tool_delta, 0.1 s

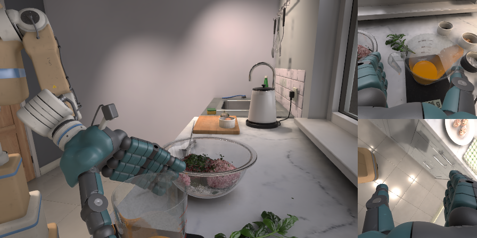R -674 144 90, 42 90 -11, 35 -27 -90, 156, tips 0 -96 181, 43 93 184, 14 93 184, -14 93 184, -43 93 184. L -72 237 343, 74 61 -28, -36 0 -93, 156, tips 0 105 175, 43 -102 178, 14 -102 178, -14 -102 178, -43 -102 178. Camera 351, -1 23 97, 100 4 0

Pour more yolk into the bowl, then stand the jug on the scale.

R500500500500500500500 L497499480t500508494i500492494m500492494r500492494l500492494
